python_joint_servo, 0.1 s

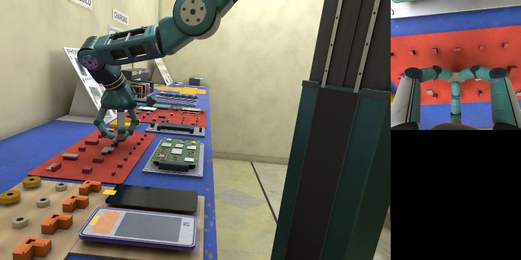R joints 34 31 45 -36 -94 -62, 392 -292 24, 0 0 -100, 86 52 0, 18, tips 0 -17 136, 16 9 137, -15 8 137. Torso joints 813. Base. Camera 474 457 262, -38 -89 -25, -93 37 9
arm.servo_j([0.601, 0.543, 0.780, -0.628, -1.641, -1.087])
arm.gripper.move(0.018)
arm.move_thumb(0.000, -0.017, 0.136)
arm.move_index(0.016, 0.009, 0.137)
arm.move_middle(-0.015, 0.008, 0.137)
torso.move(0.813)
base.move(0.000, 0.000, 0.000)

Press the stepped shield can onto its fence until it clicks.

arm.servo_j([0.620, 0.508, 0.902, -0.551, -1.838, -0.941])
arm.gripper.move(0.003)
arm.move_thumb(0.000, -0.014, 0.134)
arm.move_index(0.011, 0.006, 0.133)
arm.move_middle(-0.010, 0.006, 0.133)
